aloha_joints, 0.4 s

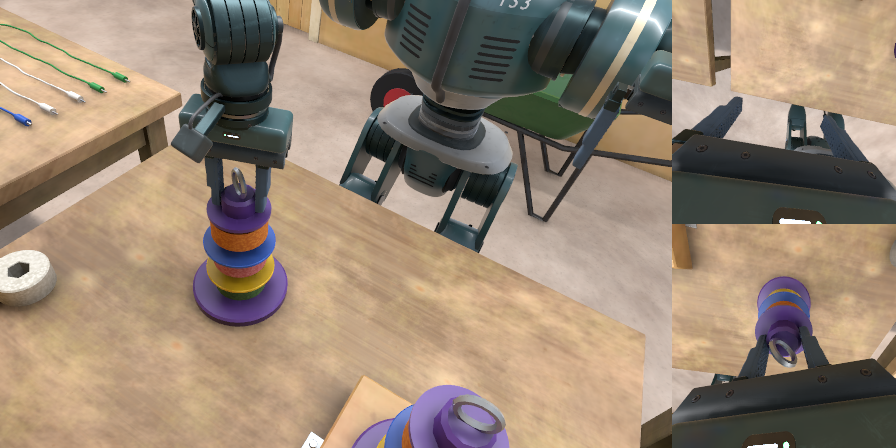R joints 114 26 -114 88 -67 79 31, 499 -115 188, 0 0 -100, 40 -92 0, 43. L joints -10 119 37 126 -52 91 -131, 302 279 304, 0 0 -100, 0 -100 0, 110. Torso joints 380. Base. Camera 814 147 567, -65 -27 -71, -50 86 14
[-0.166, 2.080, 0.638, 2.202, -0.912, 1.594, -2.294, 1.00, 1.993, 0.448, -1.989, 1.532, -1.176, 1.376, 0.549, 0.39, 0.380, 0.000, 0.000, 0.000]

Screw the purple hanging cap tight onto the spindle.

[-0.168, 2.081, 0.639, 2.199, -0.911, 1.594, -2.295, 1.00, 2.064, 0.418, -2.092, 1.536, -1.105, 1.302, 1.405, 0.30, 0.380, 0.000, 0.000, 0.000]
